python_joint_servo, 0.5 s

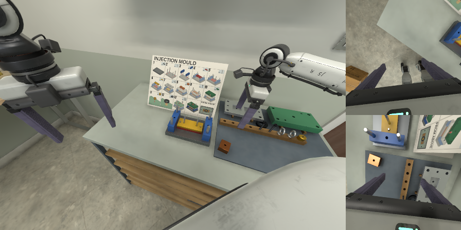R joints 88 87 -83 105 -88 95 -30, 374 -475 107, 0 1 -100, 74 -67 -1, 128. L joints 108 31 -87 98 107 -100 69, 435 115 224, 0 0 -100, 0 -100 0, 128. Torso joints 376. Base. Camera 145 -32 489, 65 -28 -70, -39 -92 0
right.servo_j([1.532, 1.525, -1.451, 1.839, -1.544, 1.650, -0.518])
right.gripper.move(0.128)
left.servo_j([1.878, 0.541, -1.514, 1.714, 1.866, -1.741, 1.208])
left.gripper.move(0.128)
torso.move(0.376)
base.move(0.000, 0.000, 0.000)

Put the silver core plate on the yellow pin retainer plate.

right.servo_j([1.488, 1.374, -1.486, 1.304, -1.591, 1.569, -0.894])
left.servo_j([1.874, 0.542, -1.517, 1.718, 1.862, -1.737, 1.209])
torso.move(0.379)
